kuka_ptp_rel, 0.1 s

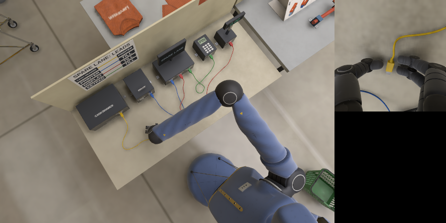R joints 114 5 -123 99 -61 16 139, 742 78 4, 5 -8 -100, 74 67 -2, 31, tips 0 -27 158, 15 25 159, -15 26 160. Torso joints 571. Base. Camera 633 99 1339, 12 -12 -99, -69 -72 1

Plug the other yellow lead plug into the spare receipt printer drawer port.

GRIP(26.2)
SET_thumb({thumb_x 0.0, thumb_y 4.1, thumb_z 0.0})
SET_index({index_x 0.0, index_y -4.0, index_z 0.3})
SET_middle({middle_x 0.0, middle_y -4.1, middle_z 0.1})
